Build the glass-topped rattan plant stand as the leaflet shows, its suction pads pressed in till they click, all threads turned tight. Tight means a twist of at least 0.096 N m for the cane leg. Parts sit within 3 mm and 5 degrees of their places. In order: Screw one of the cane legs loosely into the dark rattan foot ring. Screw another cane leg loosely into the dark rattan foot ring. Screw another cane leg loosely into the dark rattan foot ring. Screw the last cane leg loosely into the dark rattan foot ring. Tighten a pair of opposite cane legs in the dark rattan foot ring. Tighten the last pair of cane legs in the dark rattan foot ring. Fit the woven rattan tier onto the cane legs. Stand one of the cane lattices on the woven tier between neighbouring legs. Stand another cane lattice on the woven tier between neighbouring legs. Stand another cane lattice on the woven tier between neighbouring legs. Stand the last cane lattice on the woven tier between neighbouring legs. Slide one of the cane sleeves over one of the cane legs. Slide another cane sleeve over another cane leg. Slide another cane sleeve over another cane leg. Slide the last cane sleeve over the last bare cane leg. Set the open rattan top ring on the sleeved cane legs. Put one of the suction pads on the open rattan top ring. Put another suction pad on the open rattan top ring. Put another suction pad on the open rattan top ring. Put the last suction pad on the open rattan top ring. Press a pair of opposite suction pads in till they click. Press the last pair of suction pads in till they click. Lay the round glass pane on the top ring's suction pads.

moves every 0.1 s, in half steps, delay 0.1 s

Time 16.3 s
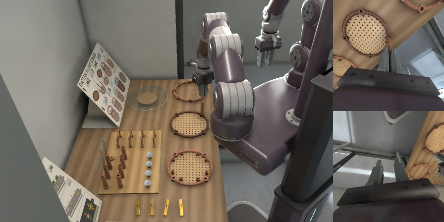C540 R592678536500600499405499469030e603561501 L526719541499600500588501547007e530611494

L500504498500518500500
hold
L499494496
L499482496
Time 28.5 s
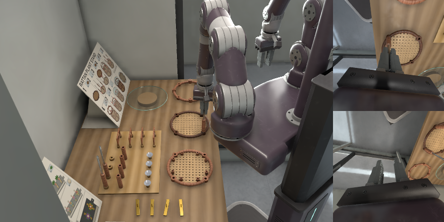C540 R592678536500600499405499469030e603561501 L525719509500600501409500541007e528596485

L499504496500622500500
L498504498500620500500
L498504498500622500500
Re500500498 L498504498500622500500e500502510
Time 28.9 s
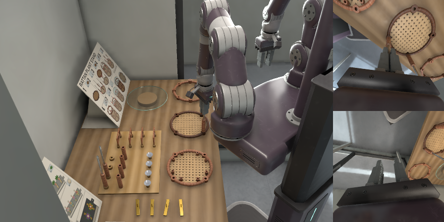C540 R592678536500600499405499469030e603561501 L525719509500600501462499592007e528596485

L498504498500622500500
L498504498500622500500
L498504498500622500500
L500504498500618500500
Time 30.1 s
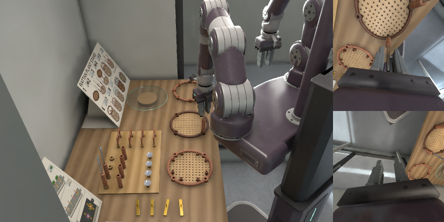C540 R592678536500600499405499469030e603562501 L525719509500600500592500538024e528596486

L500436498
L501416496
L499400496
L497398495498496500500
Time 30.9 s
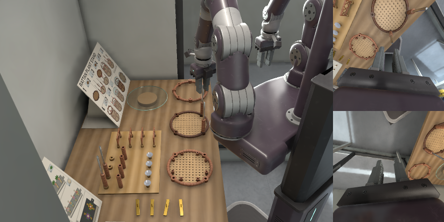C540 R592678536500600499405499469030e603562501 L521685506500600501585500553024e528573467

L410484441498400500500
L402506438498392500500
L401518436498388502500
L401520436498388502500
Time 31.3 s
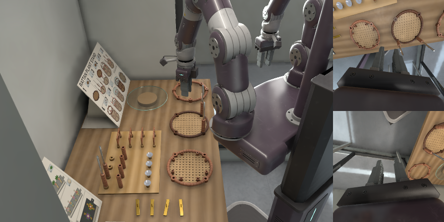C540 R592678536500600499405499469030e603562501 L502683495501600501531499595024e520568459

L401522436500388502500
L401520434500388502500
L401520434498388502500
L401520436498388502500
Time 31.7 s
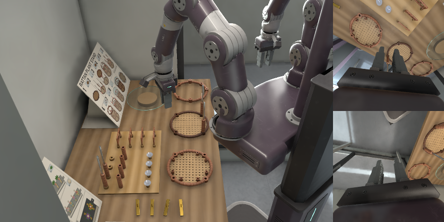C540 R592678536500600499405499469030e603562501 L481687482501600501453499588024e507571454

L400520438497388504500
L399520436497386504500
L401520436498388502500
L403520436498390502500
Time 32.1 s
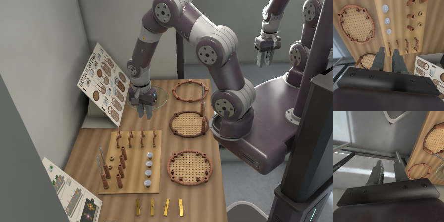C540 R592678536500600499405499469030e603562501 L458692468500600501402500518024e491577447

L403520436498390502500
L401520434498388502500
L401520436497388504500
L404520438497392504500
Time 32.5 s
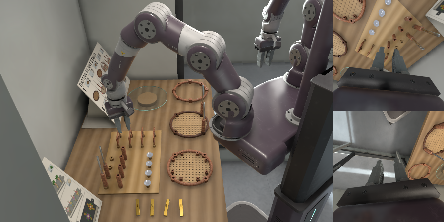C540 R592678536500600499405499469030e603562501 L440696457501600500413501451024e481583442

L412516442499400504500
L427514450500414502500
L447510465500438502500
L467506479500460502500
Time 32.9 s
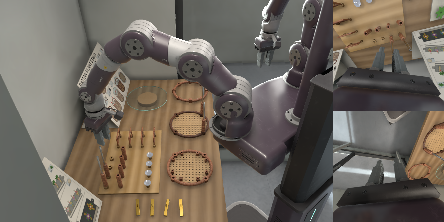C540 R592678536500600499405500469030e603562501 L422700446500600500465500406024e470594435

L485500490500482502500
L499500496500494502500
L502498498
hold
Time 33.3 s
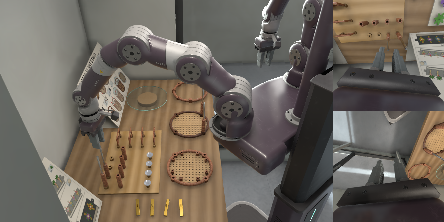C540 R592678536500600499405500469030e603562501 L420700445500600500473500404024e469595434

hold
hold
L504498501
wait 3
L502510500
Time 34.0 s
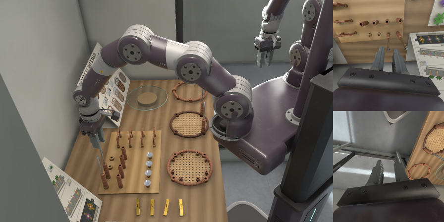C540 R592678536500600499405500469030e603562501 L420700445499600500473500404024e469595434

L502526500
L502542500
L502550500
L502554500
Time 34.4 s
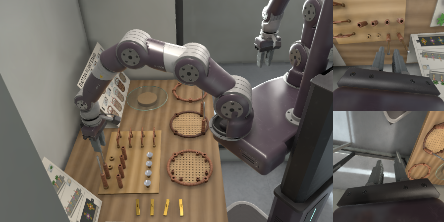C540 R592678536500600499405500469030e603562501 L420708445500600500473500404024e467600435

L502552498
L504542499
L502528498
L502512500
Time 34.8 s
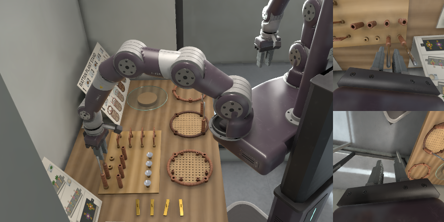C540 R592678536500600499405500469030e603562501 L420717445500600500473500404024e464606436

L502502500500500500476
hold
hold
hold
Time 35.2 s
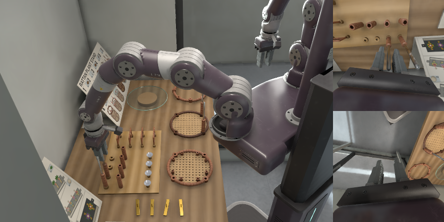C540 R592678536500600499405500469030e603562501 L419718445500600500473500404024e464608436

hold
hold
L502494498
L502480500
L504460501
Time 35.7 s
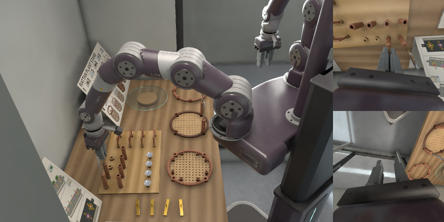C540 R592678536500600499405500469030e603562501 L420718445500600500473500404007e464607436

L509432507500494500500
L517410519500488500500
L536406544500476500500
L556422569500462500500
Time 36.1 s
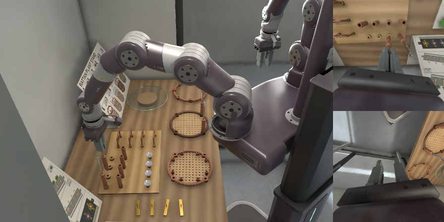C540 R592678536500600499405500469030e603562501 L421705447499600500477500403007e468598436

L572450594500448500500
L582478608500440498500
L588494613500436498500
L590498613500436498500
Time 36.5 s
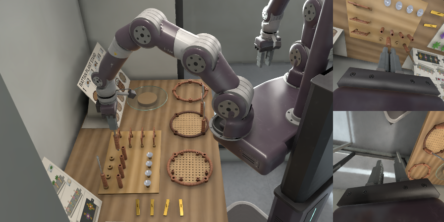C540 R592678536500600499405500469030e603562501 L434694465498600500511500401007e479587446

L589498615502434498500
L588496613502436500500
L588498613502436500500
L589498615502434500500
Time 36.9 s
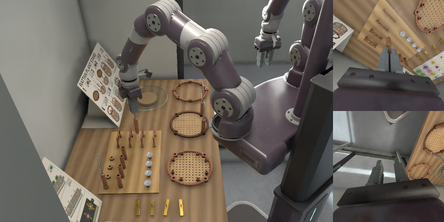C540 R592678536500600499405500469030e603562501 L452694488499600499554500416007e489585459

L589498615502434498500
L589498615502434498500
L587500615502436500500
L587502615502436500500
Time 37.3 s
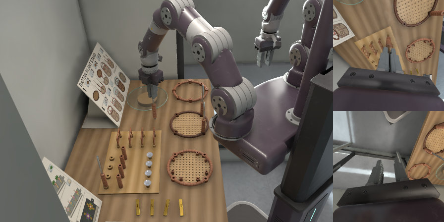C540 R592678536500600499405500469030e603562501 L473694515499600499589500455007e502589475

L584510610504438501500
L579526601504442501500
L561554576502456500500
L539578551502470498500
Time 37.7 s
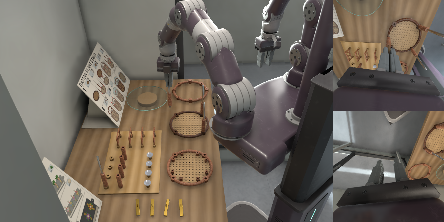C540 R592678536500600499405500469030e603562501 L488696534499600500600501491007e509596484

L518574525502484498500
L507552507
L502526498
hold
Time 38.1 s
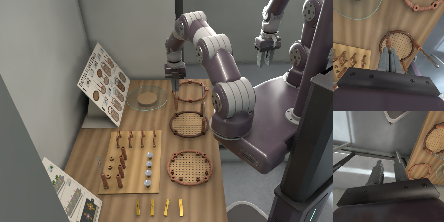C540 R592679536500600499405499469030e603562501 L494710541500600500600500505007e511609491

hold
hold
hold
hold
L499498496
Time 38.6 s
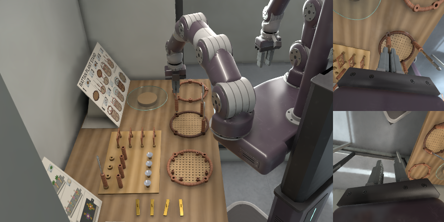C540 R592678536500600499405499469030e603562501 L494712541500600500600500505007e511610491

hold
L499498496
hold
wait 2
L499508504
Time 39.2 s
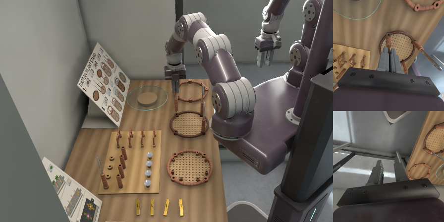C540 R592678536500600499405499469030e603562501 L493712541500600500600500505007e511609491

L499518508
L499524506502500502500
L500524502
L500522498
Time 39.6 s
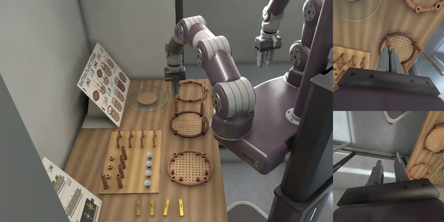C540 R592678536500600499405499469030e603562501 L493715543499600500600501505007e511613492

L500518498
L500510498
hold
hold
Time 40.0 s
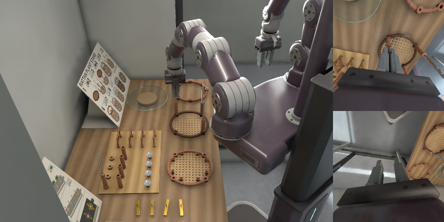C540 R592678536500600499405499469030e603562501 L493718543499600501600501505007e511616492

hold
L500504498500528500500
L500504498500560500500
L500504498500592500500
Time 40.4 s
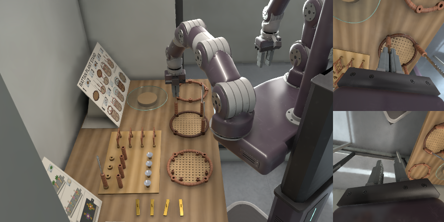C540 R592678536500600499405499469030e603562501 L493718543499600501600501498007e511616492

L500504498500610500500
L500504498500620500500
L501504496500620502500
L501504496500620502500
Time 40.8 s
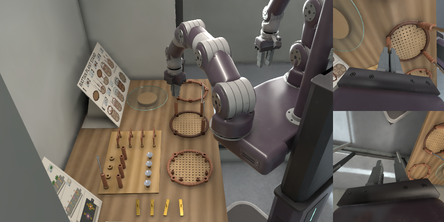C540 R592678536500600499405499469030e603562501 L493718543500600501573501431007e511616493

L500504498500622502500
L501504496500622502500
L501504496500620502500
L501504496500622502500
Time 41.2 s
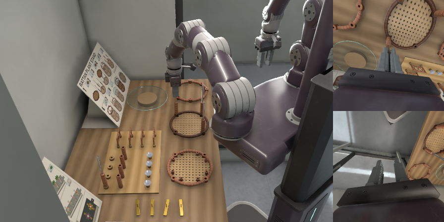C540 R592678536500600499405499469030e603562501 L493718543500600501496501400007e511616492

L501504496500622502500
L501504496500622502500
L501504496500622502500
L501504496500624502500
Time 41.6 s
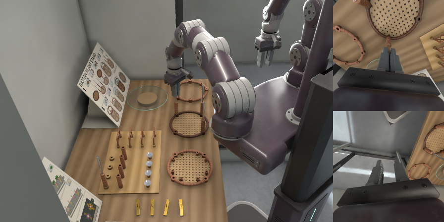C540 R592678536500600499405499469030e603562501 L493718543500600500415500447007e511616492

L501504496500622500500
L501504496500622500500
L501504496500622500500
L501504496500622500500
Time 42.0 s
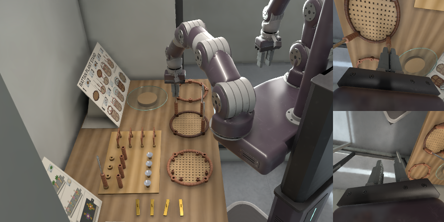C540 R592678536500600499405499469030e603562501 L493719543500600500402500521007e511616493

L501504496500620500500
L501504496500622500500
L501504496500622500500
L501504496500624500500
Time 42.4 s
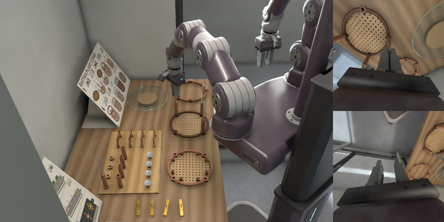C540 R592678536500600499405499469030e603562501 L493719543499600501462499593007e511616492

L501504496500622500500
L499504496500620500500
L499504496500616500500
L501504496500604500500
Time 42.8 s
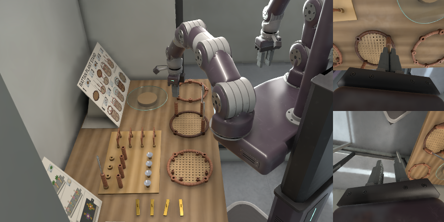C540 R592678536500600499405499469030e603562501 L493719543499600501546500589007e511616492

L501504496500582500517
L501504496500548500500
hold
hold
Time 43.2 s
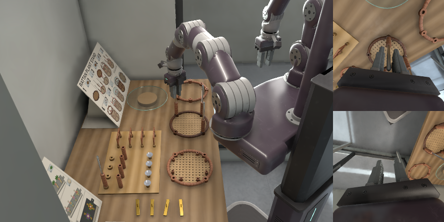C540 R592679536500600499405499469030e603562501 L493719543499600501582500557024e511617492

L500496498
L500482498
L500464498
L500434498
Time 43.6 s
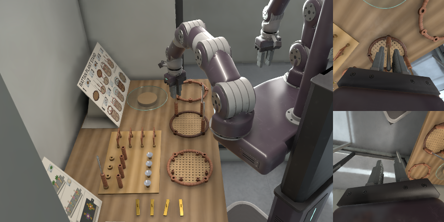C540 R592678536500600499405499469030e603562501 L493717543499600501582500557024e511614492

L501412496
L499398496
L497396491498496500500
L491396482498482500500
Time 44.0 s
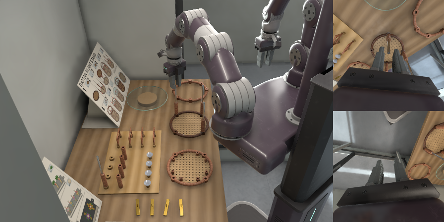C540 R592678536500600499405499469030e603562501 L493702543499600501582500557024e512604489

L479400468498466500500
L463424442498440500500
L450454419500418500500
L439486401500400500500
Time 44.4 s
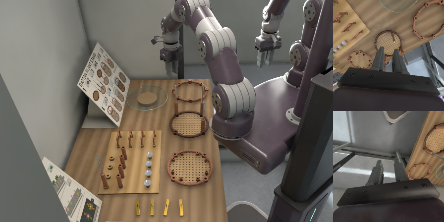C540 R592679536500600499405499469030e603562501 L489683536499600501566500575024e511590481

L434508394498392498500
L430518390498388498500
L430520392498388500500
L432518392498388502500
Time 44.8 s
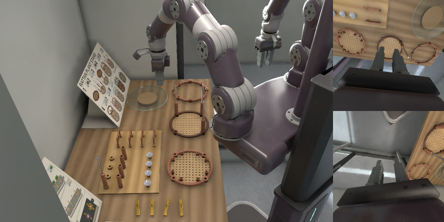C540 R592678536500600499405499469030e603562501 L475683516500600501497499600024e504582470

L434518391498386502500
L432518390498386500500
L432520392498388500500
L432520392498386500500
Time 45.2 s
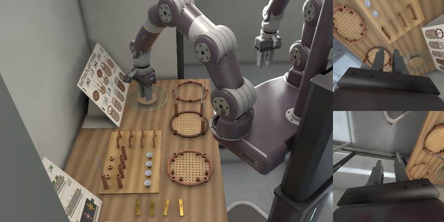C540 R592678536500600499405499469030e603562501 L459688492500600501420499559024e493581457

L432520392498388502500
L432520390498388502500
L432520390498388502500
L434520392498388502500
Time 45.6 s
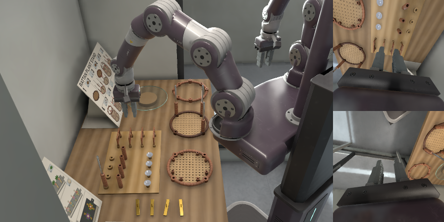C540 R592678536500600499405499469030e603562501 L444692470500600501401500483024e484584446

L434520394498388502500
L432520392500386502500
L434518394500388502500
L442516404498400502500
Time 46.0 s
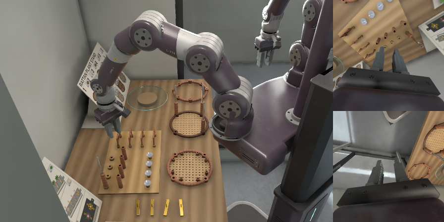C540 R592678536500600499405499469030e603562501 L432696451500600501436500423024e477588437

L450514417498416502500
L465510440498440502500
L478506462500460502500
L491502482500480502500
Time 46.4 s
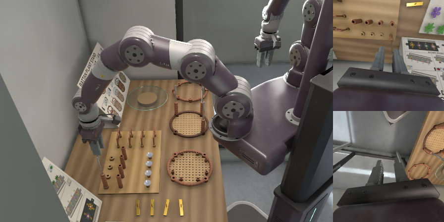C540 R592678536500600499405500469030e603562501 L421699435500600500490500400024e470594428

hold
hold
hold
hold
hold
